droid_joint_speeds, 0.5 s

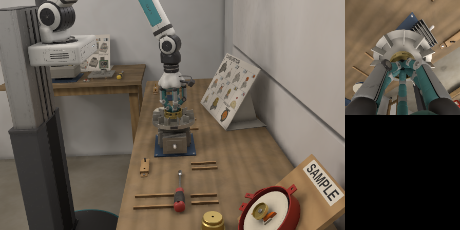R joints 19 43 111 0 26 167, 520 -153 993, 0 0 -100, -100 9 0, 9, tips 0 -12 146, 13 -5 146, 8 10 146, -7 11 147, -13 -4 147. Torso joints 888. Base. Camera 544 -1495 1446, -2 94 -34, 100 1 -4

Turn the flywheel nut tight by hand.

[0.00, -0.03, 0.01, -0.02, 0.03, -1.14, 0.87, 0.000, -0.038, 0.014, 0.041, -0.013, 0.020, 0.025, 0.035, 0.020, -0.027, 0.035, 0.020, -0.040, -0.014, 0.020, 0.001, 0.000, 0.000, 0.000]
